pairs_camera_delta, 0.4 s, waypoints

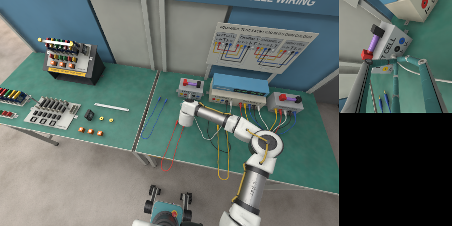R 140 -105 1011, 17 -45 88, -11 87 47, 0, tips 0 0 195, 8 5 198, -8 6 198. Base. Camera 889, 0 -48 -88

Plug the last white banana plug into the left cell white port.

position x=+0 y=+5 z=+0 rotation rx=+0.4 ry=+0.1 rz=+0.1 grip=+3 thumb thumb_x=+0 thumb_y=+5 thumb_z=-2 index index_x=-16 index_y=-11 index_z=-8 middle middle_x=+17 middle_y=-11 middle_z=-8 | base forward=+0 left=+0 turn_left=+0.0
